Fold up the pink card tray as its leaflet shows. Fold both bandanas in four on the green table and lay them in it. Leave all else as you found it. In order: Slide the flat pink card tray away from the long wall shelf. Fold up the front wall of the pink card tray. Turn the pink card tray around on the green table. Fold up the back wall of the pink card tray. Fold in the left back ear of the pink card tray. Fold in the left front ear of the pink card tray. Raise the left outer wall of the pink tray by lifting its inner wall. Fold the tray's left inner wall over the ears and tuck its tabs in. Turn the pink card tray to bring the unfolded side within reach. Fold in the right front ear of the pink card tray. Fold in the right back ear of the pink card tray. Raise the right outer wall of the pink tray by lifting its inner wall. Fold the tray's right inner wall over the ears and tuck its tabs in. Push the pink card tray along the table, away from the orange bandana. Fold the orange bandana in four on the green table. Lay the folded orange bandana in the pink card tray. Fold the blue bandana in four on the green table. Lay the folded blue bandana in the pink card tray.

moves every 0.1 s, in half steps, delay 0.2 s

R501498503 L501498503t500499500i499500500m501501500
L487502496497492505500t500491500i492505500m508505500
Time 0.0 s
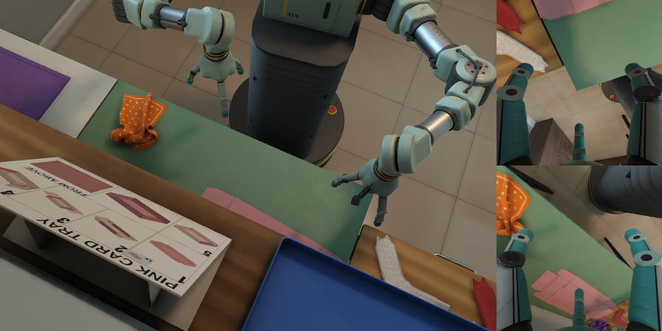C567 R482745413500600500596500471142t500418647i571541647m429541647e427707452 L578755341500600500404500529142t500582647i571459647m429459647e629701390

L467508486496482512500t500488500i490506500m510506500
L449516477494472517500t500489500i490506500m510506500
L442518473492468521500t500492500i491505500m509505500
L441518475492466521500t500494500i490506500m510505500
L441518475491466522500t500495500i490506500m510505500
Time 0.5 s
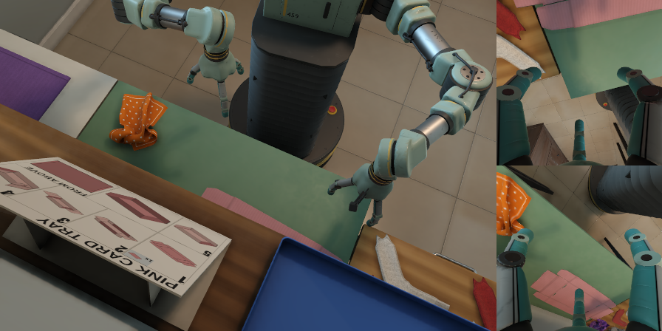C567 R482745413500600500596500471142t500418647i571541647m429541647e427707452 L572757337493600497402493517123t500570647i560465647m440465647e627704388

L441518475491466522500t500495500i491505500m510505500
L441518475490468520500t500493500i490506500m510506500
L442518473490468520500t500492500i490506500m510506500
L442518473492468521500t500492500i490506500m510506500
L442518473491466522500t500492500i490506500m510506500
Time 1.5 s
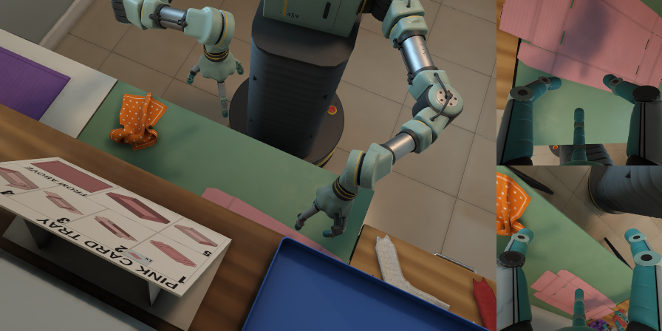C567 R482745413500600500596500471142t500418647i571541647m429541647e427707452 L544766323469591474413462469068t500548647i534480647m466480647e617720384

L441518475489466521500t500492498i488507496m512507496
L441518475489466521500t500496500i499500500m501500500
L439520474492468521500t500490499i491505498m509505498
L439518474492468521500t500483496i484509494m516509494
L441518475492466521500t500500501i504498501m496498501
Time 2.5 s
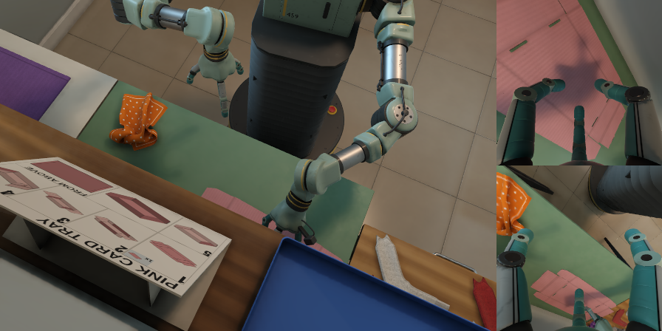C567 R482745413500600500596500471142t500418647i571541647m429541647e427707452 L516776309464574444456433440053t500536646i530483646m471483646e595735384

hold
hold
L504496502
hold
hold
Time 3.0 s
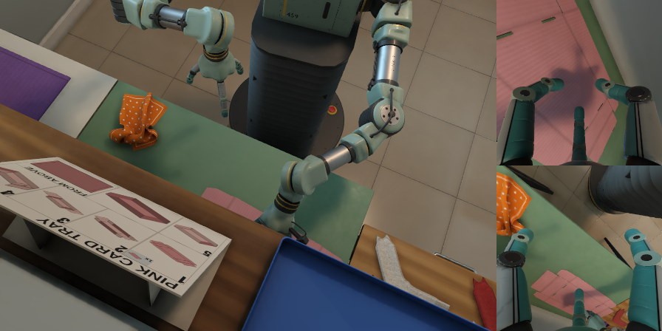C567 R482745413500600500596500471142t500418647i571541647m429541647e427707452 L511777306465571439465429439055t500536646i531482647m469482647e588738385

L496510498
L487530491
L479548487
L477554484
L484542487
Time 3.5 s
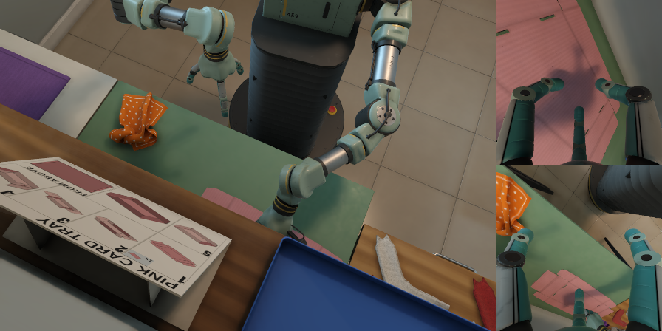C567 R482745413500600500596500471142t500418647i571541647m429541647e427707452 L509781305465571439465429439055t500536646i531482647m469482647e586739386

L491522496
hold
hold
hold
hold
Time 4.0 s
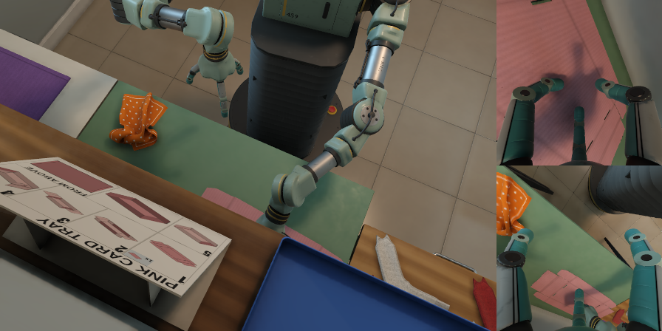C567 R481745413500600500596500471142t500418647i571541647m429541647e427707452 L506788303465571439465429439055t500536646i531482647m469482647e577742388

hold
hold
L506494505
L508492506
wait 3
L502498505
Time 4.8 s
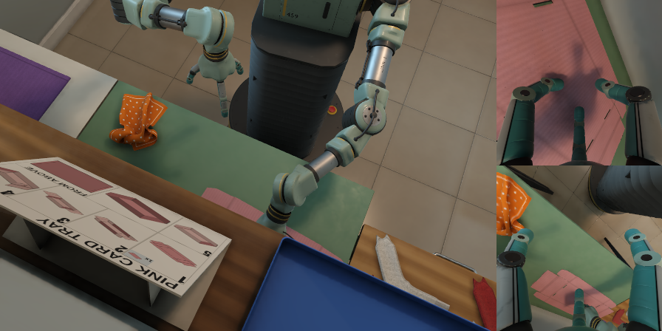C567 R481745413500600500596500471142t500418647i571541647m429541647e427707452 L507788303465571439464429439055t500536646i531482647m469482647e579742388

L502500505
L503502504
L503504504
L503504504
L503504504
L503504504
L503504504
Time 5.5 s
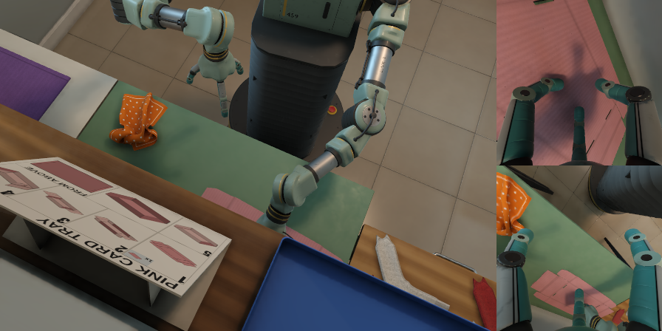C567 R481745413500600500596500471142t500418647i571541647m429541647e427707452 L507789303465571439464429439055t500536646i531482647m469482647e579743388

L503504504
L503504504
L503504504
L503504504
L503504504
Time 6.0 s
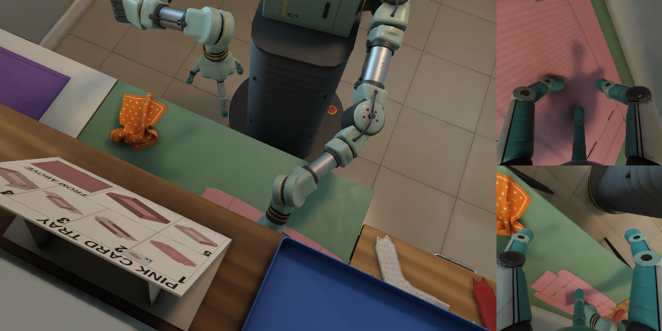C567 R481745413500600500596500471142t500418647i571541647m429541647e427707452 L506791303465571439465429439055t500536646i531482647m469482647e578744388

L502506505
L503506504
L503508504m499499500
L503498504i500498500
hold
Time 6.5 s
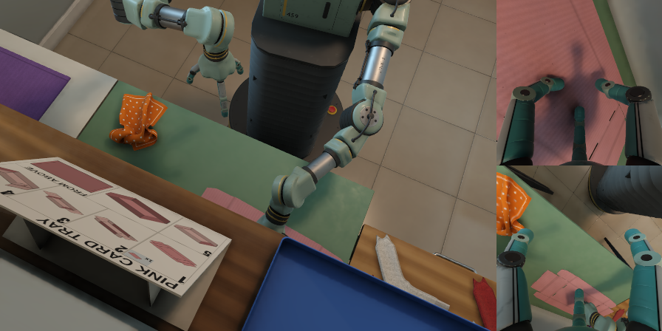C567 R482745413500600500596500471142t500418647i571541647m429541647e427707452 L506792303465571439465429439054t500536646i531483646m470484646e577745389

Lm498497501
Li500497500m498497501
Lm498497501
Li500497501
Lm498497501
hold
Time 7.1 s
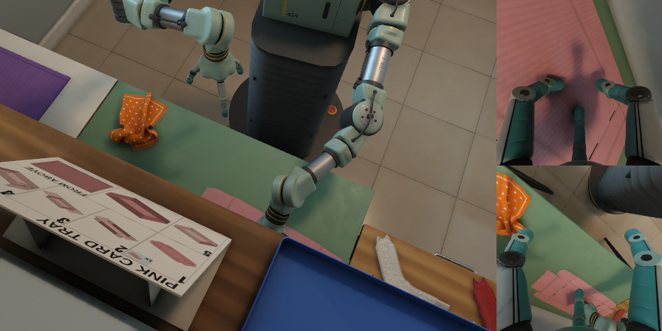C567 R481745413500600500596500471142t500418647i571541647m429541647e427707452 L506792303465571439464429439055t500536646i531483646m470483646e577745389

L503502504i501497501m498497501
L503504504
Lm498497501
L504506506502498501500m498496501
L506506510
L508506515505500498500m497496501
L511506523508500497500i501495500
L512504530509500496500m497494501
L514506538512498495500
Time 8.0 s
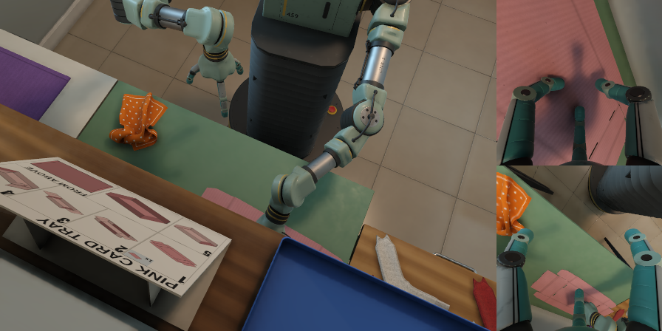C567 R481745413500600500596500471142t500418647i571541647m429541647e427707452 L506792304465571439465430438054t500536646i531484647m469484646e578745389

L516506544513498493500i501494501
L519506547515498492500i501493501m497493501
L521506553515498492500
L521506557518498491500m497492501
L522508563519498489500i501492501
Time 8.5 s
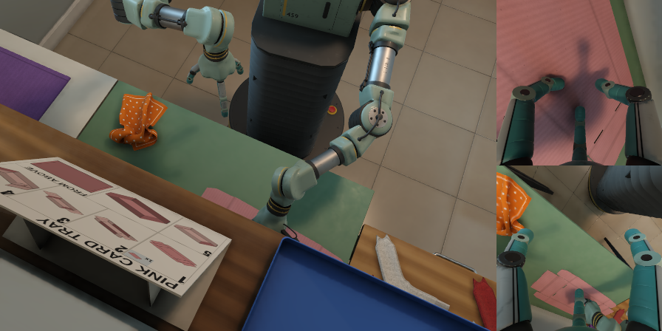C567 R481745413500600500596500471142t500418647i571541647m429541647e427707452 L509792311469577444463436433055t500536646i531484646m469484646e584743387

L523508565521498490500m497492501
L524508568521498488500i501492501
L524508568521496488500
L525508571521496488500i502492501m498492501
L527510572523496489500
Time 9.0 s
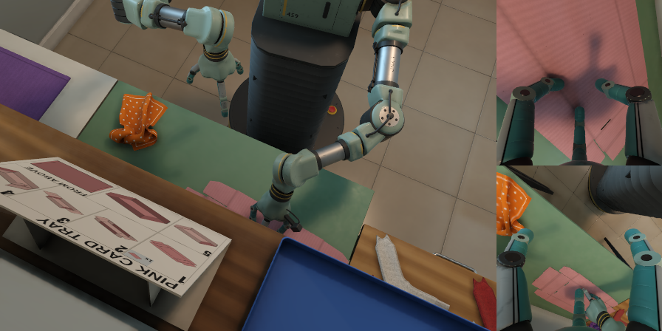C567 R481745413500600500596500471142t500418647i571541647m429541647e427707452 L513792325475585455460448424055t500536646i531483646m468483646e590740385

L526510573524498488500
L526508573524498488500
L526508573522498487500
L527508572521498488500i502494501m497495501
L525508571521498488500
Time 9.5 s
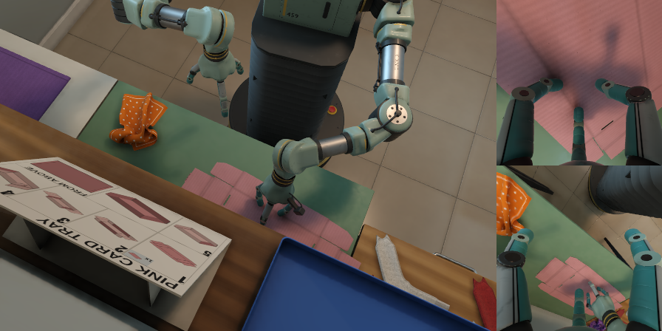C567 R482745413500600500596500471142t500418647i571541647m429541647e427707452 L518793340483594469458465416057t500536646i531481646m469480646e594736384

L524508568521498488500m497496501
L523508565521496490500i502495502m498497501
L522508563519496489500m498498501
L522506558518498491500i502496502
L520506555515498492500i502496501m499499500
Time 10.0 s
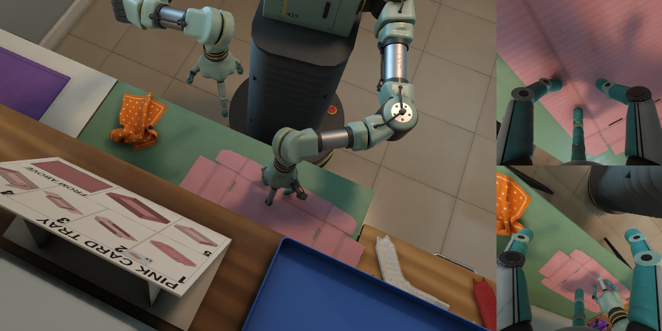C567 R481745413500600500596500471142t500418647i571541647m429541647e427707452 L523793355491598484457482411058t500536646i531480646m468479647e596734384

L518506549514498494500m499500500
L516506544513498493500
L515504537512498495500i502498500m500501500
L513502531509500496500i500503499m500500501
L509502522506500496500i499504499m501502500
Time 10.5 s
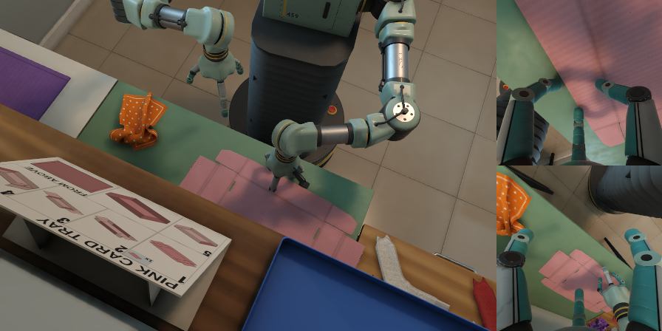C567 R481745413500600500596500471142t500418647i571541647m429541647e427707452 L526794367497600495458495409059t500536646i532478648m468481647e597733383

L506502514
L504504509i499502500
L504506506t500498501
Lt500497501
hold
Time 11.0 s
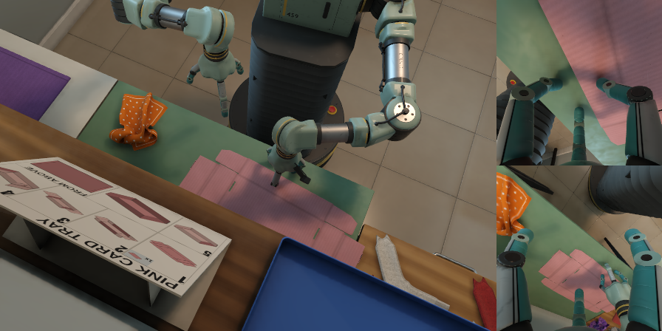C567 R482745413500600500596500471142t500418647i571541647m429541647e427707452 L528795371499600499459499409059t500538646i532481647m468481647e598734383

Lt500496500
hold
Lt500496499
L504506506t500495499
L507506513
L511506519
L512506524
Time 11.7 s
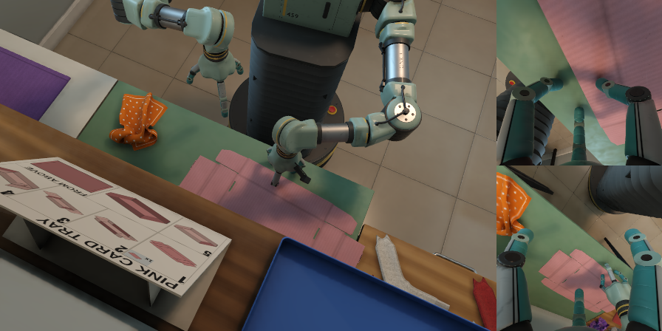C567 R481745413500600500596500471142t500418647i571541647m429541647e427707452 L528795371499600498459498409057t500537647i531482647m468482647e598734383

L512506524
L512506524
L512506524t500495500
L514506525
L514506525
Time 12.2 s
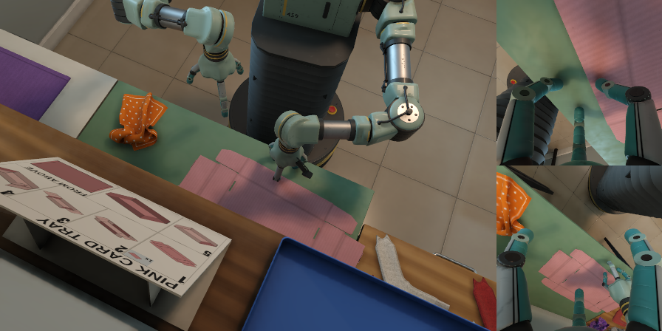C567 R481745413500600500596500471142t500418647i571541647m429541647e427707452 L529795375499600498459498409057t500537647i531482647m468482647e600734383

L514506525
L512506524t500496499
L511506519
Lt500502500
Lt500504500m500499500
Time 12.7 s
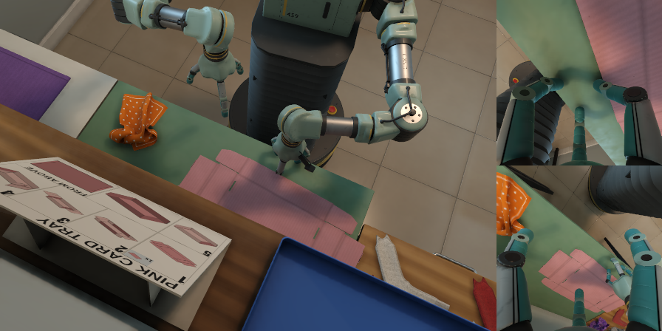C567 R482745413500600500596500471142t500418647i571541647m429541647e427707452 L532795380499600499459499409053t500532646i531483646m468483647e602735383

hold
L503502504t500502500m500498500
Lt500504500i503496500m498496500
L501488498500502500500t500512500i512491500m489491500
L499474493500504500500t500520501i522485500m479486500
L496466482500504500500t500525500i527484499m474485499
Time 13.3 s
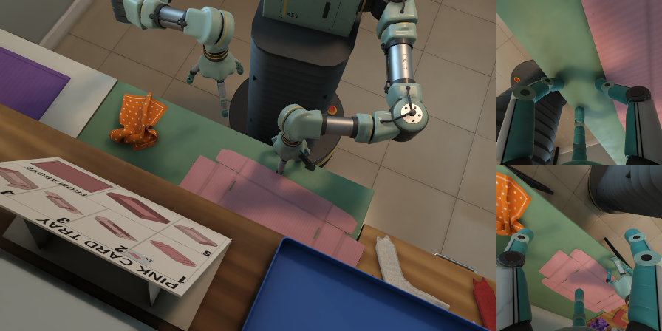C567 R481745413500600500596500471142t500418647i571541647m429541647e427707452 L532795381500600500459500409055t500536646i531483646m469482646e602735383

L492468476500504500500t500524500i524486499m475487499
L489480468t500527500i522488500m477488500
L488490462500504500500t500520500
L488494458t500510500
L488494458t500505499
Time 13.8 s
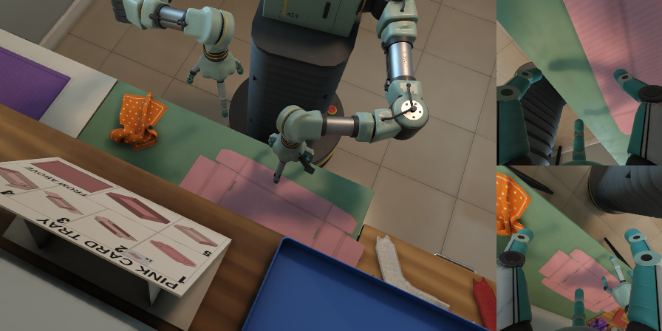C567 R482745413500600500596500471142t500418647i571541647m429541647e427707452 L531790376500600500456501410128t500570647i563463646m437463646e601730383

L488496458499502502500
L487496460t500501500
L487496460498504499500
L488496458t500499500
L486496457500504500500
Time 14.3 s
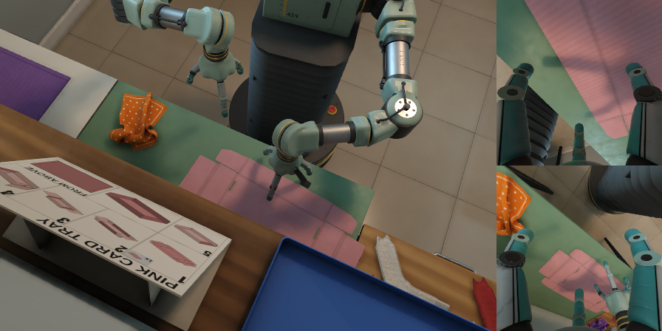C567 R481745413500600500596500471142t500418647i571541647m429541647e427707452 L527789366500600501454501411142t500583646i571459647m429459647e596729383

L488496458
L487496460499502502500
L487496460497502501500
L488496458
L488496458500504500500
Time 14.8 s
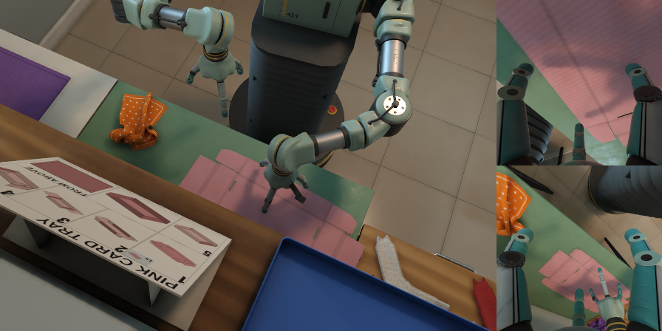C567 R481745413500600500596500471142t500418647i571541647m429541647e427707452 L524789356500600501452501412142t500582647i571459647m429459647e589727384

L488496458
L487496460
L487496460497502501500
L487498460
L489508463
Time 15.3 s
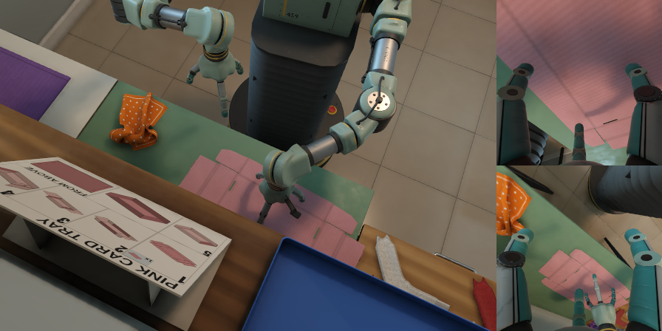C567 R481745413500600500596500471142t500418647i571541647m429541647e427707452 L521789346500600501450501413142t500582646i571459647m429459647e579726386

L492520471500502500500
L498520486
L502510496
hold
hold
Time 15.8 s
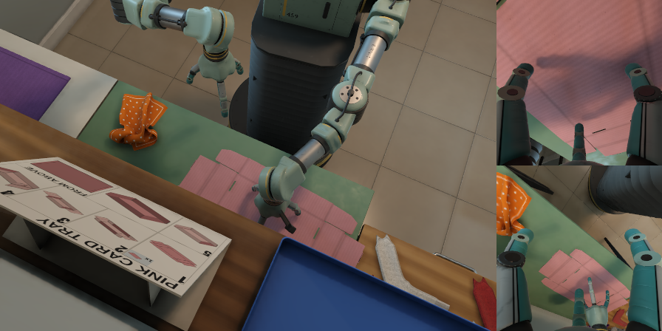C567 R481745413500600500596500471142t500418647i571541647m429541647e427707452 L518792338500600501449501414142t500582646i571459647m429459647e563728392

hold
hold
hold
L505498507
L506498510
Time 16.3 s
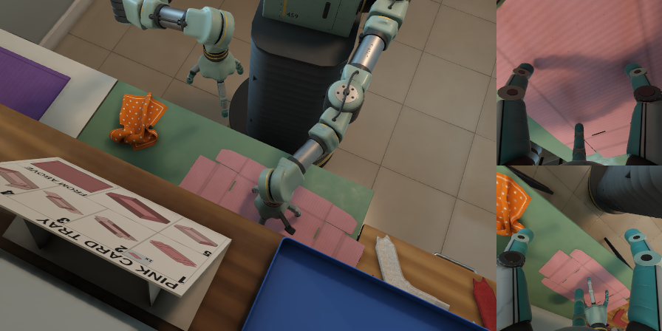C567 R481745413500600500596500471142t500418647i571541647m429541647e427707452 L518792338500600501449501414142t500582646i571459647m429459647e562728393

hold
hold
hold
hold
hold
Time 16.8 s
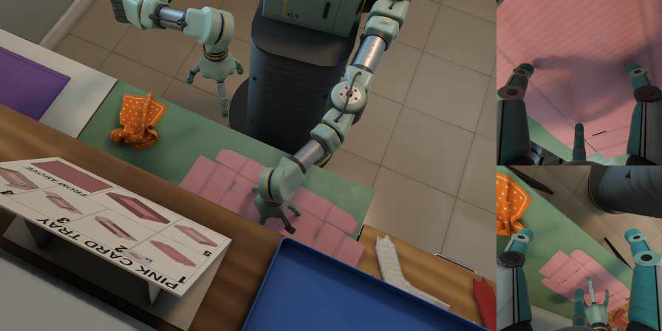C567 R481745413500600500596500471142t500418647i571541647m429541647e427707452 L518792338500600501449501414142t500582646i571459647m429459647e564728392

L506500505
L506502505
L506506505
L506506505
L504506506
L504504506497500501500
L505504507
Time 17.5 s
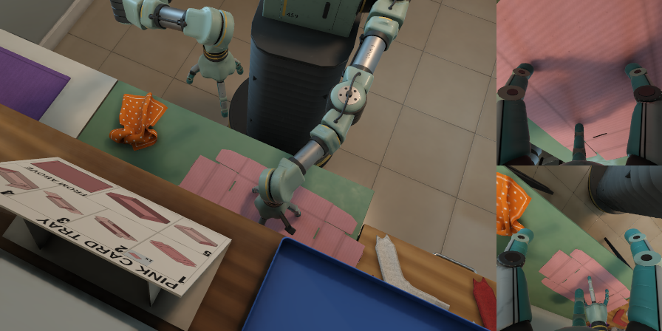C567 R481745413500600500596500471142t500418647i571541647m429541647e427707452 L518794338500600501449501414142t500582646i571459647m429459647e564729392

L506504505
L506504505
L504506504
L504508504
L504510504
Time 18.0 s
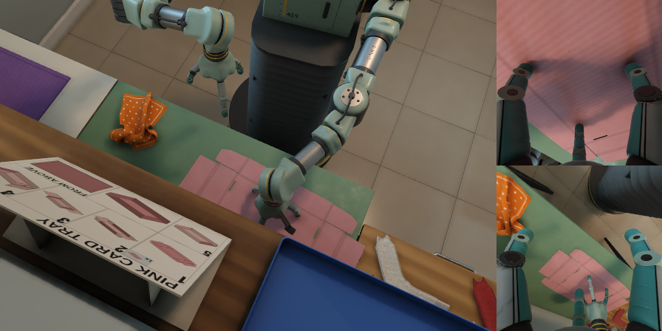C567 R481745413500600500596500471142t500418647i571541647m429541647e427707452 L518795338500600500449500414142t500582646i571459647m428459647e565730391

L504496504
hold
L504498504m502501501
Lm502500500
hold
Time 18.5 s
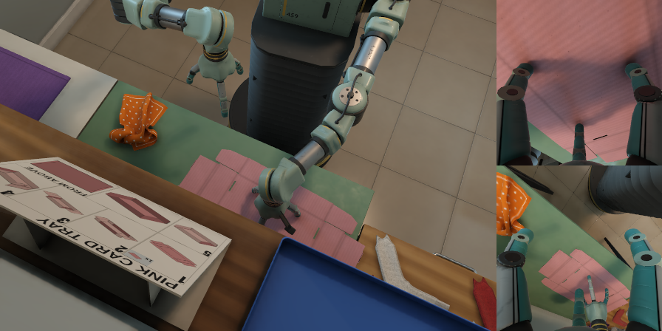C567 R481746413500600500596500471142t500418647i571541647m429541647e427707452 L518795338500600500449500414142t500582646i571459647m428459646e565730391

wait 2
L504502504m501501501
L507504508
L510504516
L512504521
L512504526
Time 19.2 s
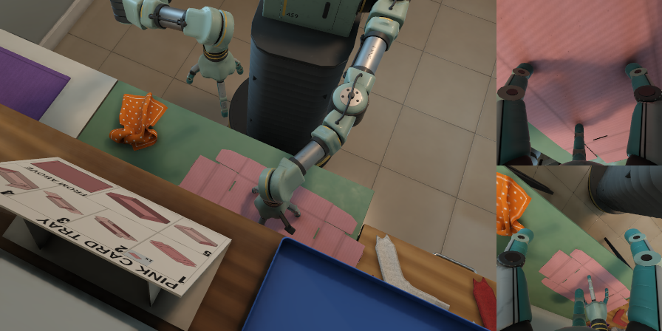C567 R481745413500600500596500471142t500418647i571541647m429541647e427707452 L518795338500600500449500414142t500582646i571459647m429459646e565730391

L510504525t500499501i499500500
L509504527m502499501
L509504527i499499500
L510504525i499499500
L509506522
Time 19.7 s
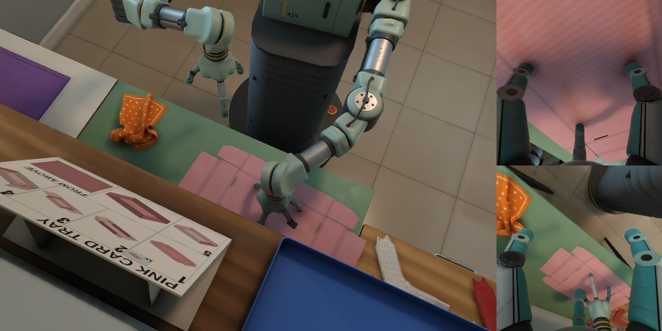C567 R481745413500600500596500471142t500418647i571541647m429541647e427707452 L520795343500600500449500414142t500583647i571460646m428460647e574729388

Lt500499500
hold
Lt500498500m503499500
hold
Lm503498500
B496500500
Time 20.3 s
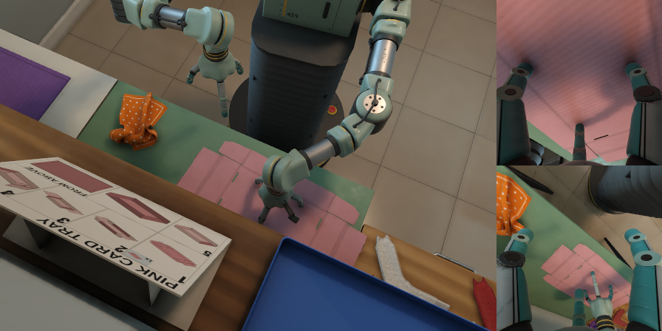C567 R481745413500600500596500471142t500418647i571541647m429541647e427707452 L521795346500600500449500414142t500582646i571459646m429460647e579730386

L504504506500500500500 B483500500
L504504509 B467500500
Lt500498501i497499501 B455500499
Li497498501 B452500499
Lm502499501 B457500500
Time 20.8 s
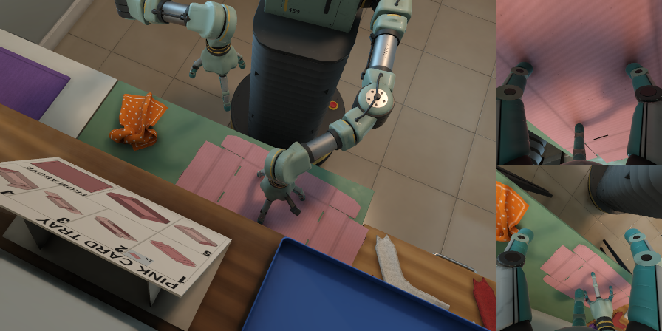C567 R484746421500600501596500471142t500418647i571541647m429541647e429707459 L523795354500600500449500414142t500583646i572459646m429459646e581729393

B470500500
Lt500501500i500501501m500500501 B487500500
Li500501500
Lm499501500
hold
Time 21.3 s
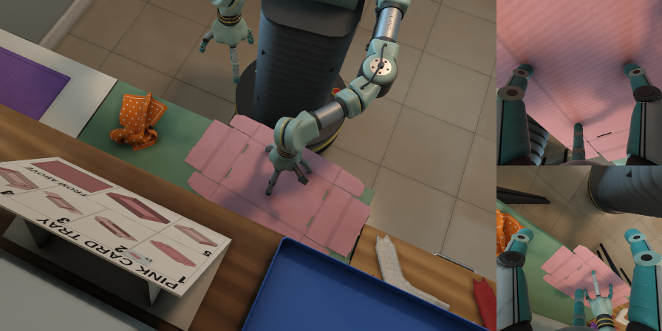C567 R489745439500600500596500471142t500418647i571541647m429541647e435707477 L528795372500600500449500414142t500581647i571457647m430457647e585730411

Lt500501500i500504501m500504501
hold
Li500504501m500503501
Lt500499500
Lm500502500
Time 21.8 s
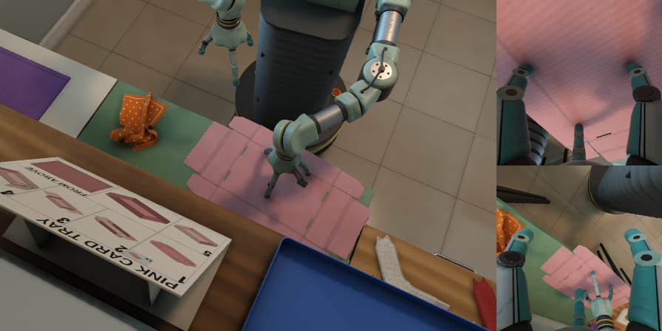C567 R489745438500600500596500471142t500418647i571541647m429541647e434707476 L528795370500600500449500414142t500583647i571459647m429458647e586730410

hold
Lt500498500
hold
L504498502500500500500m500502500
L505500507500498500500t500498501
L508502511500494500500t500498501m500502500
L508502515499492502500
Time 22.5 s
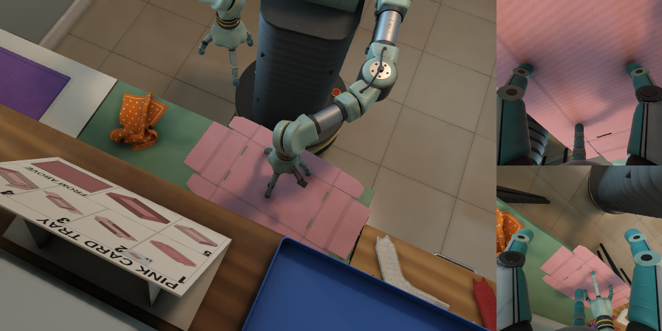C567 R489745437500600500596500471142t500418647i571541647m429541647e435707477 L528795370500600501449501414142t500583646i571460647m429459647e586729411

L510504516499492502500t500497501
L511504519500492500500i499498500
L511504519500492500500t500498501m499499500
L509504518500492500500i498497500
L509504518500492500500i498497500
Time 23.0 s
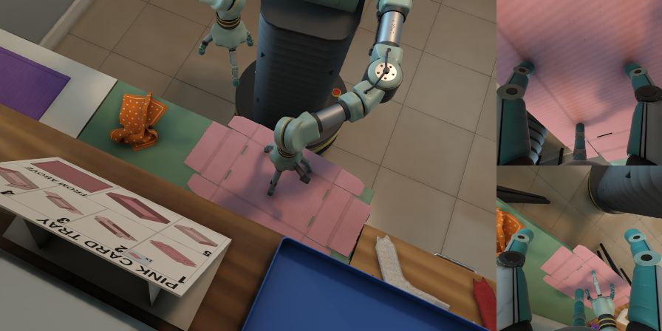C567 R489745437500600500596500471142t500418647i571541647m429541647e434707477 L529795373500600500454500411142t500581646i572462647m429461647e589730410

L509504518500490500500i498497500m500498500
L511504519
L509504513500494500500
Lm501498500
hold
